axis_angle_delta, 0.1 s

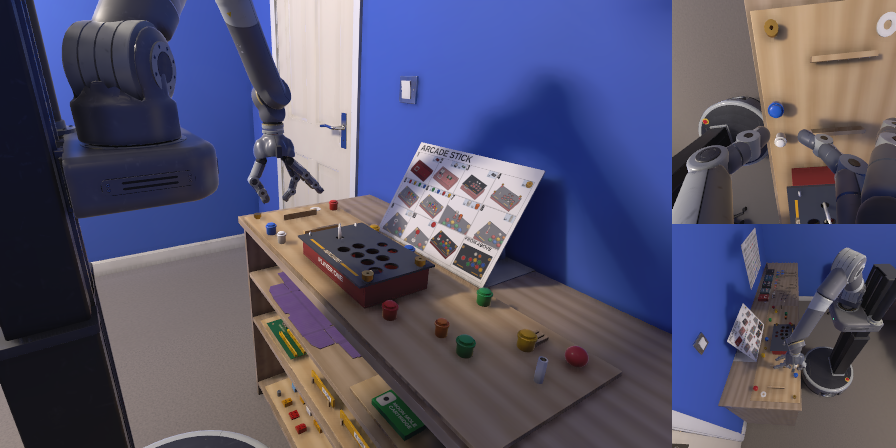R 435 350 132, -1 -1 -100, 98 -18 -1, 37, tips 0 -31 176, 30 123 158, 0 29 178, -30 124 157. Base. Camera -5 -688 477, 49 79 -36, 85 -53 1

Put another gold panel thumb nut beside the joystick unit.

position: 0.1 5.5 -0.1; rotation: 0.01 -0.01 1.00 21.0; thumb: 0.0 0.0 0.0; index: 0.0 0.1 -0.1; middle: 0.0 -0.1 0.0; ring: 0.0 0.0 0.0
base: 0.0 0.0 0.0
